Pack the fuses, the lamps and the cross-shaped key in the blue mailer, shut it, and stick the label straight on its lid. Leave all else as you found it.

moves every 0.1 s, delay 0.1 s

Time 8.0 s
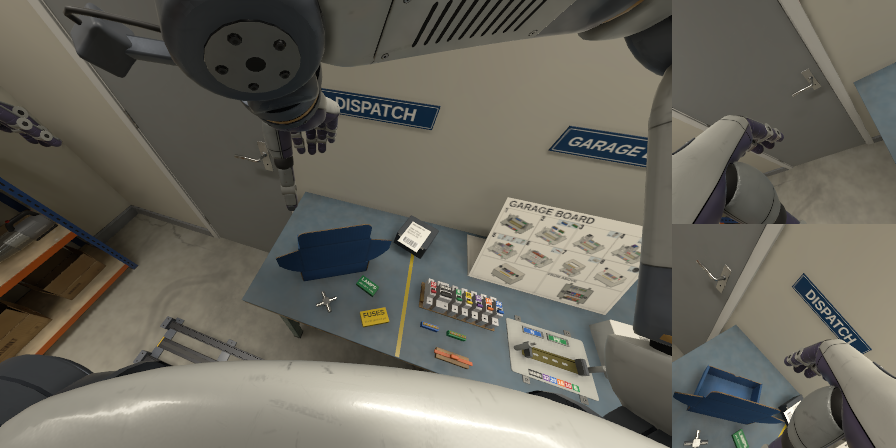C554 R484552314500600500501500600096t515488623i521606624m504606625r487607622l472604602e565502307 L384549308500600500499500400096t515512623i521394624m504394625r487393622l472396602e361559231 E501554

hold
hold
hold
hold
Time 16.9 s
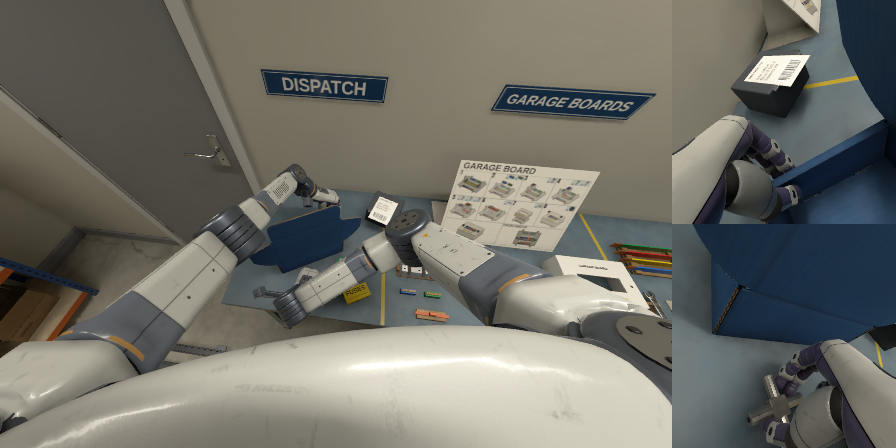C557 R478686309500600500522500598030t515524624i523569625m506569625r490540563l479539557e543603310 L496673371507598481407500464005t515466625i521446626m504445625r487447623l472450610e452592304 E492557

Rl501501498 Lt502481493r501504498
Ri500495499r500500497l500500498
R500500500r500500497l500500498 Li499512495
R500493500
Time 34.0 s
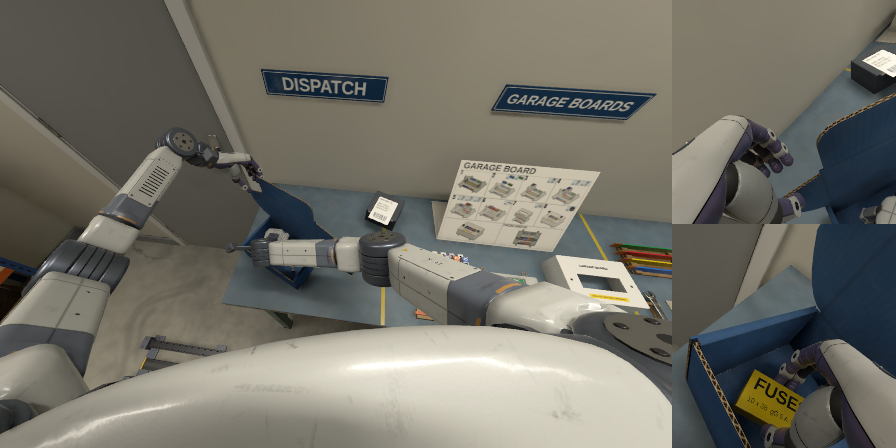C557 R444684343488599500502500600040t515517624i523572625m507572625r490542556l478542551e526607300 L435632374526595483444500417030t515476624i521431626m504431625r488431622l472428609e394591284 E492557

hold
Rt500509499i500495499m499495499r500501500
R500499500t500503500i500498500m500498500
R500498500t500499500i500501500m500501500r500499500
R500495500t500497500i500503500m500503500r500499500
R500485500t500495500i500505500m500505500
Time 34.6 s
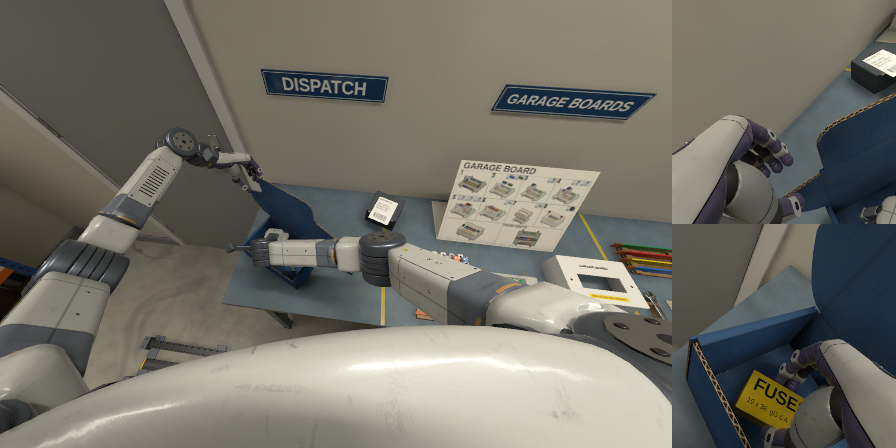C557 R444683343488599500502500600044t515515625i524574626m506574625r490542556l478542551e526607300 L435632374526595483444500417030t515476624i521431626m504431625r488431622l472428609e394591284 E492557

R500474499t500487500i500514500m500514500r500500503l500499504
R502463498t500491500i500512500r500499504l500499503
R504457495t500495500m500508500r500499507l501498506e517491516
R514460484l501500503e525494515
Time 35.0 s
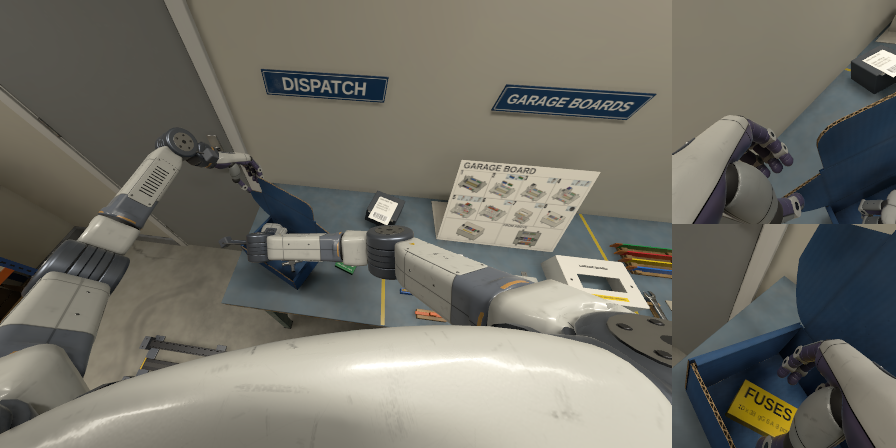C557 R445670342488599501502500600067t515505625i524587626m507587626r490540561l478540555e532605305 L435632374526595483444500417030t515476624i521431626m504431625r488431622l472428609e394591284 E492557

R524468471t500501500r500500504l500500503e532500511
R533478463r500500502l500500502e538507505
R538485461r500500502e539509501
R541491462499502500500e538510497
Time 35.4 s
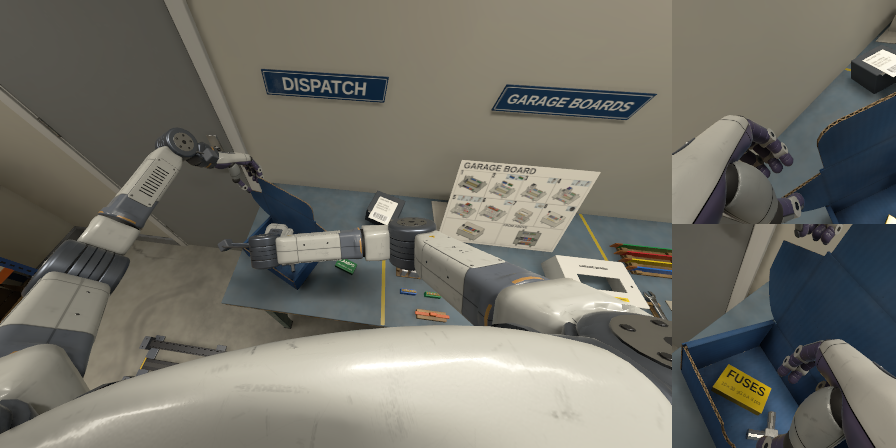C557 R455660332488599501502499600066t515506625i524587626m507587626r490540565l478540558e542605308 L435632374526595483444500417030t515476624i521431626m504431625r488431622l472428609e394591284 E492557

R543495463499504500500r500500501l501500501e537509495
R546498466499506499500
R548501469500507499500
R550503473500509499500l500499501
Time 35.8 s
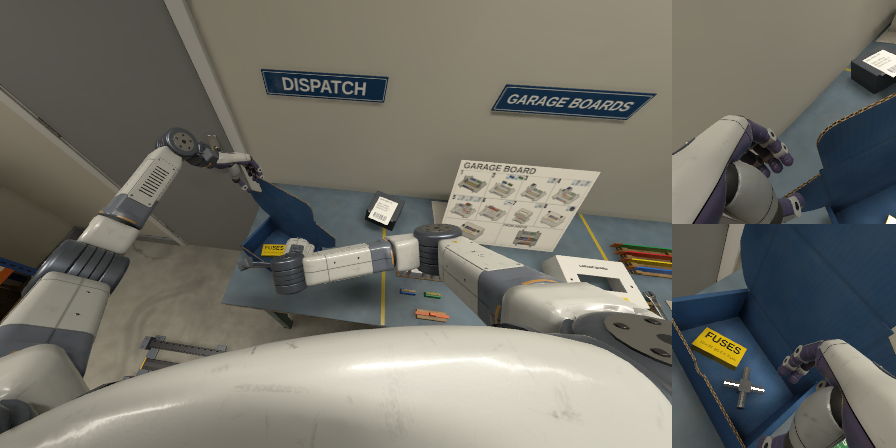C557 R472658318488599501507500600066t515506625i524587626m507587626r490540566l479540559e557609306 L435632374526595483444500417030t515476624i521431626m504431625r488431622l472428609e394591284 E492557

R553505477500510500500e540507486
R554506484499512500500e541503487
R554508493499514500500e541501487
R552510507500516500500e539498487
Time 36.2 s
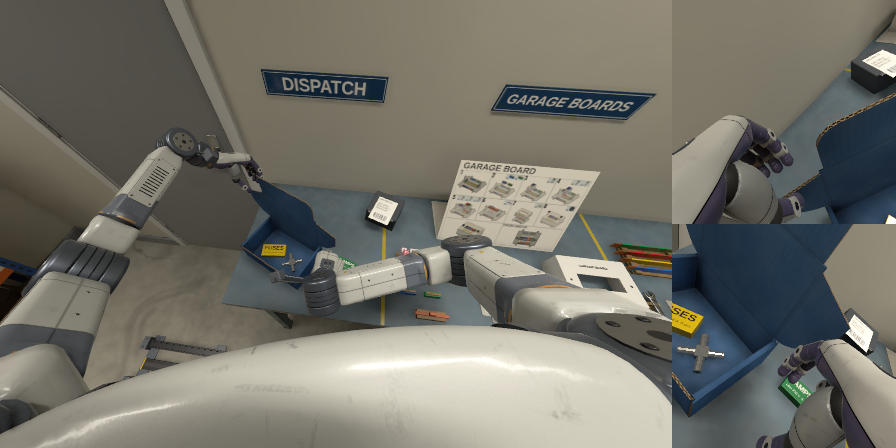C557 R495660310488599503524500597066t515506625i524587626m507587626r490540566l478539560e576612300 L435632375526595483444500417030t515476624i521431626m504431625r488431622l472428609e394591284 E492557

R547512520500517499500e534495490
R536514535500516499500e523493496
R523518542500513500500e511494501
R511523537500508500500
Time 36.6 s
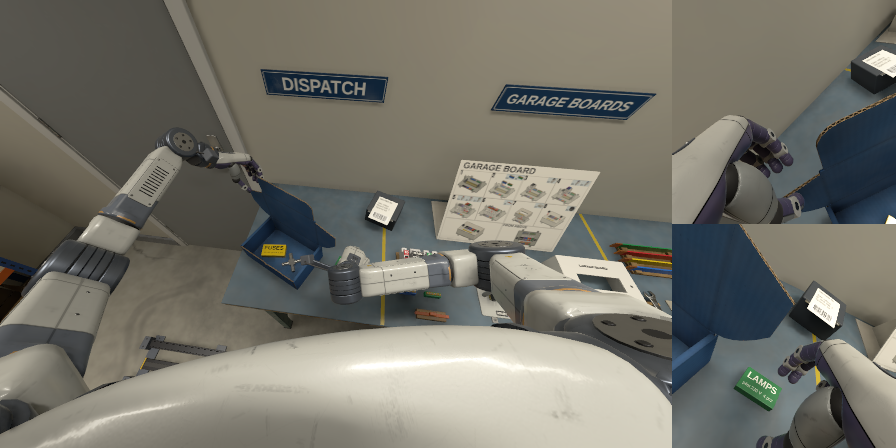C557 R510665322489599506544500590066t515506625i524587626m507587626r490540566l478539560e586609298 L435632375526595483444500417030t515476624i521431626m504431625r488431622l472428609e394591284 E492557

R503527526
R499519512
R499508504
hold
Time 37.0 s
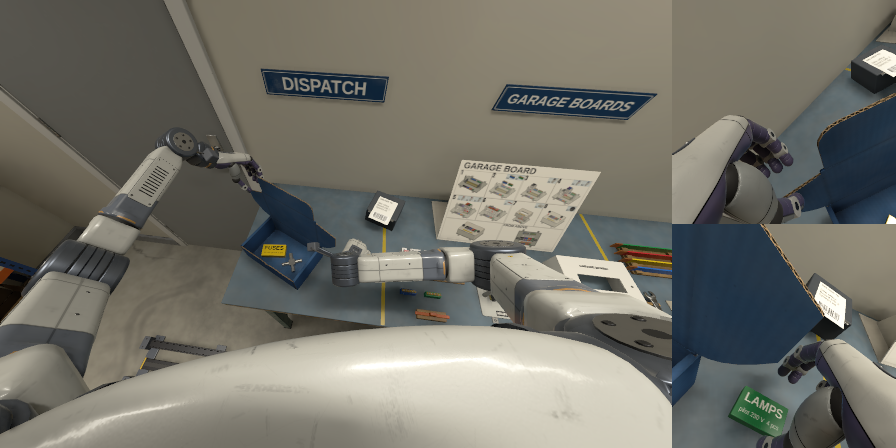C557 R511673329490599506547500588066t515506625i524587626m507587626r490540566l478539560e586610297 L435632374526595483444500417030t515476624i521431626m504431625r488431622l472428609e394591284 E492557

hold
hold
R500513501t500504500i500495500m500495500
R499525501500501500500
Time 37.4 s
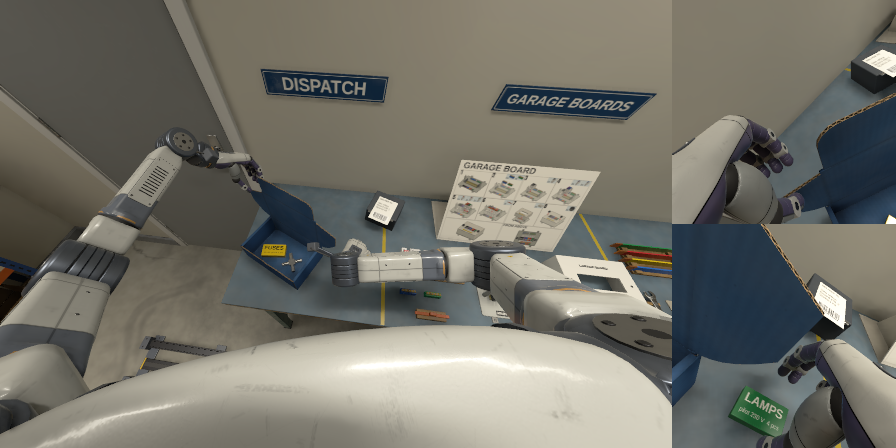C557 R511674329490599506547500588065t515507625i524586626m506586626r490540566l478539560e585610297 L435632374526595483444500417030t515476624i521431626m504431625r488431622l472428609e394591284 E492557

R499529500t500504500m500495500e492507495
R499523500t500504500i500495500m500495500e493505497
R499516500t500504500i500495500m500494500e495503498
R500510500i500495500m500494500
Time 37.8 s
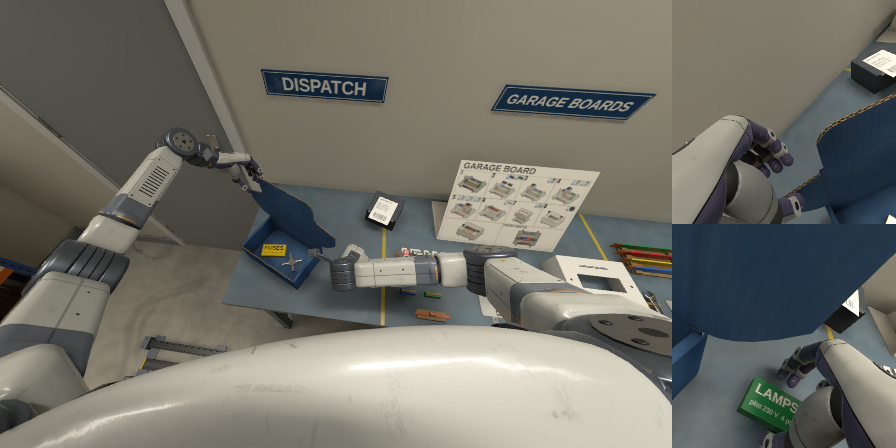C557 R510684329490599506547500588052t515512625i524580626m506579626r490540566l478539560e583613295 L435632374526595483444500417030t515476624i521431626m504431625r488431622l472428609e394591284 E492557

Rt500504500i500495500m500494500
Rt500504500i500495500m500494500
R500500500t500504500i500495500m500494500
Rt500504500i500494500m500494500
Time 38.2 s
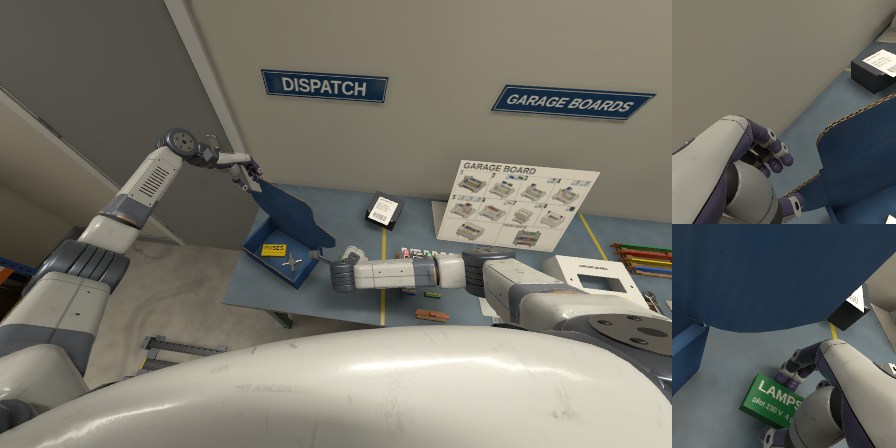C557 R511685329490599506547500588043t515516625i524574626m506573626r490540566l478539560e583613295 L435632374526595483444500417030t515476624i521431626m504431625r488431622l472428609e394591284 E492557

Rt500505500i500494500m500494500
Rt500500499i500494500m500499500
Rt500502500i500499500m500498499
Rt500507499i500498499m500496498r500500499l500501499
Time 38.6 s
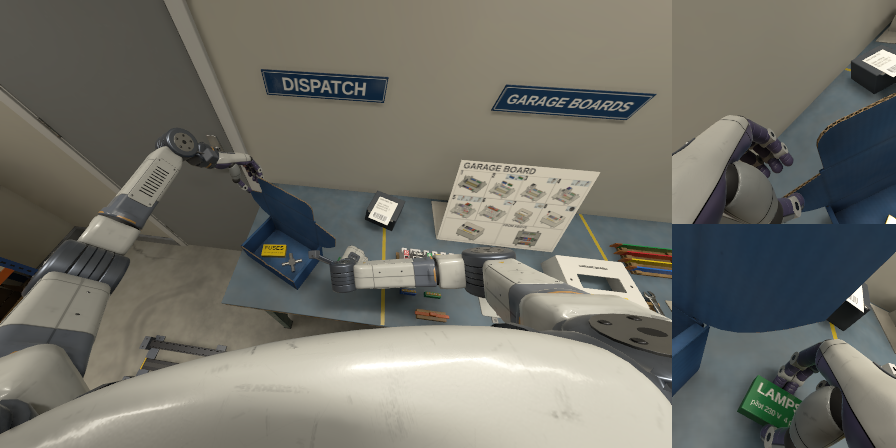C557 R511685329490599506547500588038t515516624i524569626m506569626r490540566l478539560e583613295 L435632374526595483444500417030t515476624i521431626m504431625r488431622l472428609e394591284 E492557

Rt501513498i499497499m500495498r500500497l501500497
R500498500t501515498i499495499m500494498
R500489500t501513498r500500497l501501497
R499479498i499494499m499493498r500500497l501501497
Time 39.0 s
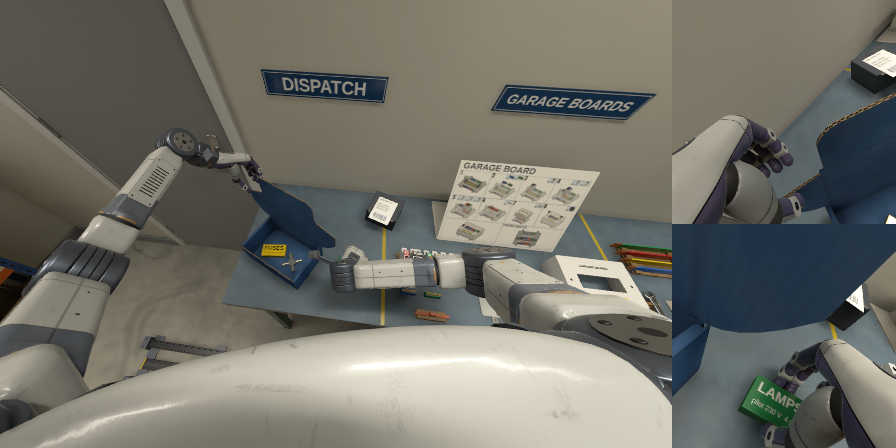C557 R510685329490599506547500588035t515519624i524569626m507569625r490540563l479539557e583613295 L435632374526595483444500417030t515476624i521431626m504431625r488431622l472428609e394591284 E492557

R497471489
R494468478r500500497l500500498e501498503
R487466468500498500500e495501502
R479467464500494500500m500493498r500501497l500500498e488503503
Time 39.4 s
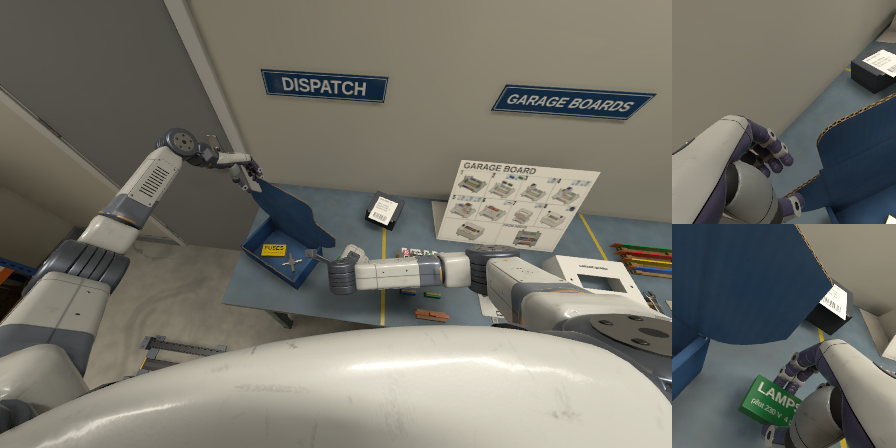C557 R508671322489599506547499588035t515519624i523569626m506568625r490540560l479540554e584612296 L435632374526595483444500417030t515476624i521431626m504431625r488431622l472428609e394591284 E492557

R468470467499487500500e479503506
R459473477500482499500t500512498r500501498l500501498e473500512
R452476491500479500500e468495517
R448480503500477500500e467490520
